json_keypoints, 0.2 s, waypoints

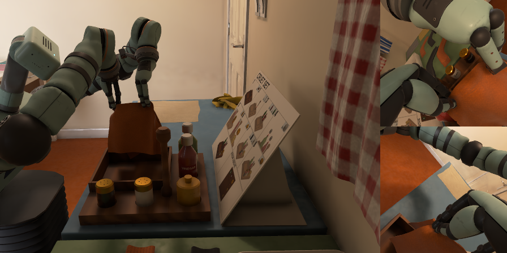R 480 -50 209, 3 0 -100, 0 100 0, 0, tips 11 38 104, 18 37 103, 2 45 107. L 570 -52 214, 5 0 -100, 0 100 0, 0, tips 14 -32 105, 16 -44 106, 4 -42 105. Base. Camera 693 -913 482, 0 93 -37, 100 -1 -2
{"right": {"points": [476.1, -50.3, 328.9, 479.9, -60.4, 209.0, 480.0, -40.4, 209.0], "thumb": [10.5, 37.6, 103.5], "index": [17.7, 36.7, 103.1], "middle": [2.2, 44.5, 106.6]}, "left": {"points": [564.1, -52.1, 333.9, 569.9, -41.8, 214.1, 569.9, -61.8, 214.0], "thumb": [14.3, -31.9, 104.5], "index": [16.4, -43.9, 105.7], "middle": [4.0, -41.5, 105.2]}, "base": [0.0, 0.0, 0.000]}

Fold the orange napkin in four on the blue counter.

{"right": {"points": [468.3, -59.3, 325.1, 475.5, -69.4, 205.3, 475.6, -49.4, 205.3], "thumb": [14.8, 55.8, 95.2], "index": [16.0, 29.5, 99.8], "middle": [3.7, 34.1, 101.0]}, "left": {"points": [553.4, -61.4, 337.1, 563.9, -51.4, 217.6, 563.8, -71.4, 217.6], "thumb": [14.7, -52.7, 95.8], "index": [16.4, -28.9, 98.7], "middle": [4.2, -36.1, 101.8]}, "base": [0.2, 0.0, 0.000]}
